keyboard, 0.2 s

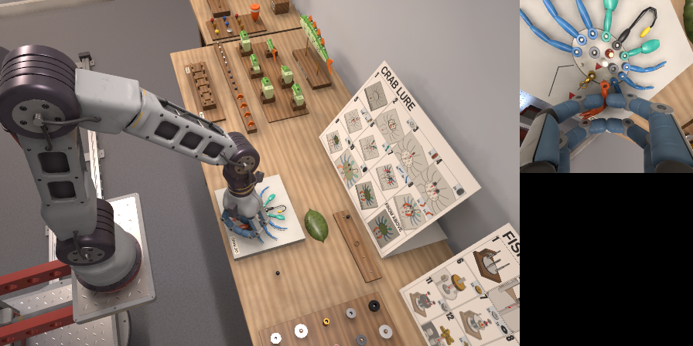R -28 895 453, 6 98 -21, 87 -15 -46, 2, tips 19 -10 131, 18 8 131, -18 6 129, -18 -6 129. Camera 929, 1 82 58, 100 -1 0

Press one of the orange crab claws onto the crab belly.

> f2 x1
